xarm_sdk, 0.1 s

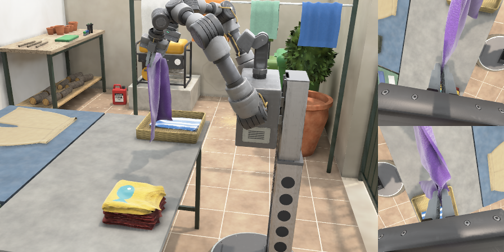R 526 -115 522, 30 17 -94, 96 -5 29, 6. L 528 114 522, 29 -17 -94, -96 -4 -29, 4. Base. Camera 62 1799 923, 16 -92 -37, -98 -17 1
right.set_servo_cartesian([526.4, -115.1, 521.8, 162.8, -10.0, 90.1])
right.set_gripper_position(47)
left.set_servo_cartesian([528.3, 113.5, 521.7, -163.0, -10.2, -90.4])
left.set_gripper_position(33)
base.move(0.0, 0.0, 0.0)

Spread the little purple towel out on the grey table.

right.set_servo_cartesian([502.7, -114.9, 499.3, 167.2, -10.0, 89.8])
right.set_gripper_position(35)
left.set_servo_cartesian([504.8, 112.5, 498.6, -167.6, -10.2, -90.1])
left.set_gripper_position(0)
